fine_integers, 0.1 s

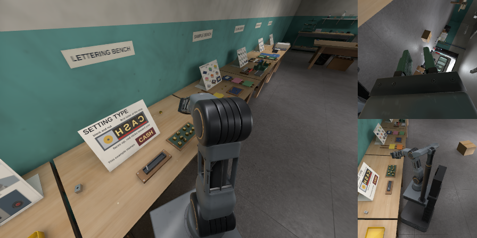R 445 -260 294, 4 -85 -53, 26 -50 83, 29. Base. Camera 17 131 732, 68 -31 -66, -42 -91 0
44479,-25953,29428,21053,3060,-1178,2897,0,0,0

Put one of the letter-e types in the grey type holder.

45447,-25015,27678,21738,1669,-23,2897,-1,0,4
